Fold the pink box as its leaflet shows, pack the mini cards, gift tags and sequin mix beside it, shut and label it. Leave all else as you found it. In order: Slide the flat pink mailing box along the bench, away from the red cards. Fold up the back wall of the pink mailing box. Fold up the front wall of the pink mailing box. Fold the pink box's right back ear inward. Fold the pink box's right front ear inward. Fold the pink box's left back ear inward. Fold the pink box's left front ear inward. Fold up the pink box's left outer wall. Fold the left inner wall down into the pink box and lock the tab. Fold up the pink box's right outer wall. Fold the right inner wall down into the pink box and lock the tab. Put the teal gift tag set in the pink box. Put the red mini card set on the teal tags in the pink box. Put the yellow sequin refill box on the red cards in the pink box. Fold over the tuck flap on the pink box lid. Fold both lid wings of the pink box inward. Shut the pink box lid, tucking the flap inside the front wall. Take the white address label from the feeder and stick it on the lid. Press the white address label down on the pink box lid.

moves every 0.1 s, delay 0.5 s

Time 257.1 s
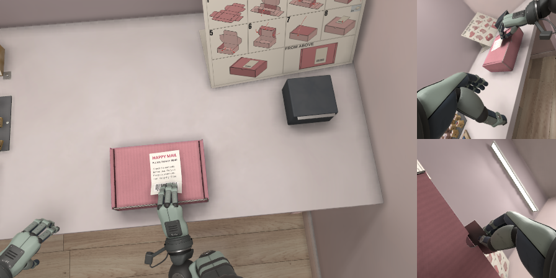C575 R476726278493547588481413545000t512535604i517543605m502543605r490542601e513664224 L410717245506599512455514412070t512502604i518420605m503419605r489419602e361648162

R500495504487499499500t500497500i500503500m500503500r500504500e542544486
R501496504486499499500t500492500i500507500m500508500r500505500e529544484
R501496505486499499500t500487500i500509500m500509500r500509501e515546483
R501497505486499498500t501487500i500508500m500508500e499545484
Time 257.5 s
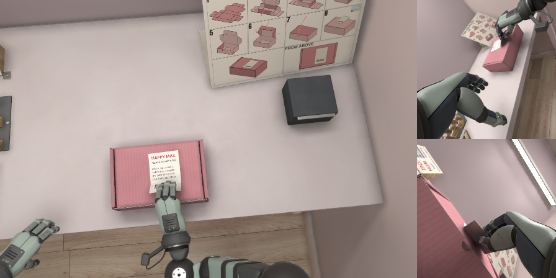C575 R476725279495567574479427565000t512534604i517545605m502544605r490542600e544673227 L410716246506599512455514412070t512502604i518420605m503419605r489419602e361648162

R502497505485499498500t500490500m501505500r499507501e486542486
R502498504484500498500t500493500r499505501e474536489
R503499503482500498500e463528493
R502500503481500498500t500499501
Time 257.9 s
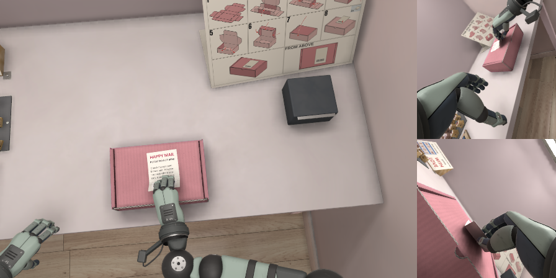C575 R475725280496581558477443579007t512529604i517549605m502549605r490546600e557692220 L410717245506599512455514412070t512502604i518420605m503419605r489419602e361648162

R502501503482500498500t499501501e457501504
R500502502482499498500t499502501e465479514
R501500502482499497500t499503500m501500500e474464519
R501500501482499497500t500504500e480460518
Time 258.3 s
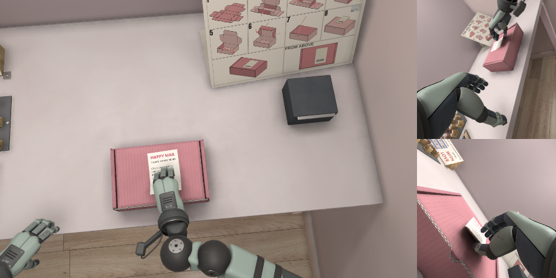C575 R475725282498592538475463589025t513517604i517555605m503556605r489555602e547708215 L410716245506599512455514412070t512502604i518420605m503419605r489419602e361648162

R499501500483498498500t500504500e487456517
R499501499485498498500t501504500e495449516
R502501500490500498500e500459511
R504502501t501503500
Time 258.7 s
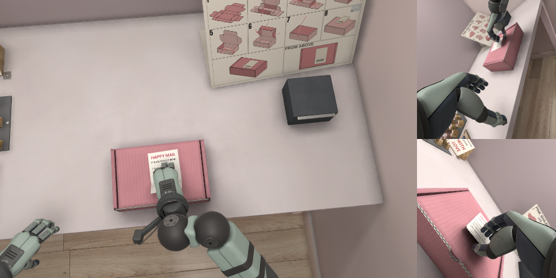C575 R475726283500599512474489596025t512518605i517555605m503556605r489556602e532702219 L410717246506599512455514412070t512502604i518420605m503419605r489419602e361648162

R503505499
R502506500t499500500i500503501m500502501r500503500e502500500
R502504499t499496499i500506500m500506500r500506500e504497501
R502503498t499492499i500511500m500510500r500509500e504497501
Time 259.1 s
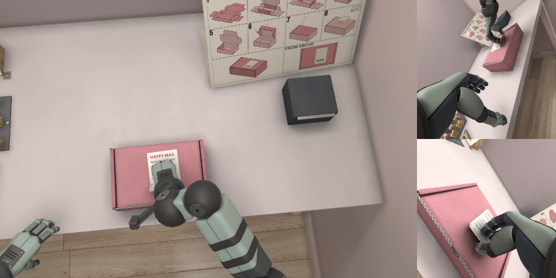C575 R475727282504599488472512595022t512521605i517555605m504556605r489556602e529684226 L410716246506599512455514412070t512502604i518420605m503419605r489419602e361648162

R503502497t499486499i500517500m500515500r500511500e502500500
R503501496t499482499i501522501m500519501r500510500e502500500
R503502495t500489500i501521500m499517501e503500500
R502503496t500498501i501517500m499513501e504497501
